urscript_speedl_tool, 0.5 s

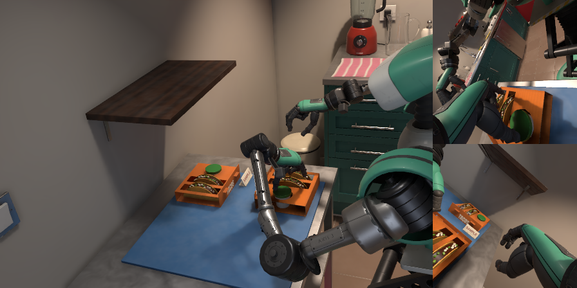R 201 665 1336, -42 90 11, -87 -43 24, 32, tips 15 23 125, 24 71 125, 7 70 125, -10 41 66, -22 39 59. L 143 735 1131, 0 96 29, -92 12 -37, 62, tips 15 6 124, 15 -99 126, 6 -44 74, -10 -40 66, -21 -39 60. Base. Camera 827, -5 46 89, 99 12 0

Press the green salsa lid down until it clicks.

speedl(in_tool([0.000, 0.000, 0.000, 0.00, 0.00, 0.00]), a=5) # right
rq_move(170) # right
set_thumb([0.000, 0.000, 0.000]) # right
set_index([0.000, 0.000, 0.000]) # right
set_middle([0.000, 0.000, 0.000]) # right
set_ring([0.000, 0.000, 0.000]) # right
set_little([0.000, 0.000, 0.000]) # right
speedl(in_tool([-0.001, -0.034, -0.001, 0.09, 0.14, -0.04]), a=5) # left
rq_move(89) # left
set_thumb([0.000, 0.000, 0.000]) # left
set_index([0.000, 0.000, 0.000]) # left
set_middle([0.000, 0.000, 0.000]) # left
set_ring([0.000, 0.000, 0.000]) # left
set_little([0.000, 0.000, 0.000]) # left
set_base([0.000, 0.000, 0.000])
